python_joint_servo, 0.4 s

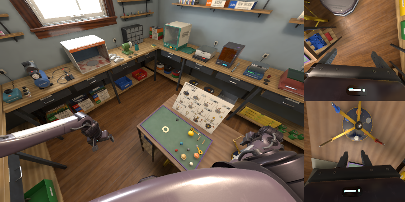R joints 3 12 78 81 -13 -94 -116, 182 -656 152, -1 0 -100, -77 64 1, 40. L joints 76 42 -113 87 -57 -9 134, 459 233 139, 0 0 -100, 0 100 0, 110. Torso joints 925. Base. Camera 131 -22 854, 64 -17 -75, -26 -97 0
right.servo_j([0.057, 0.213, 1.361, 1.418, -0.223, -1.639, -2.018])
right.gripper.move(0.040)
left.servo_j([1.324, 0.735, -1.975, 1.519, -0.990, -0.156, 2.347])
left.gripper.move(0.110)
torso.move(0.925)
base.move(0.000, 0.000, 0.000)

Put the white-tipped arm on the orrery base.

right.servo_j([0.069, 0.139, 1.233, 1.469, -0.326, -1.627, -2.083])
left.servo_j([1.324, 0.736, -1.976, 1.521, -0.989, -0.157, 2.347])
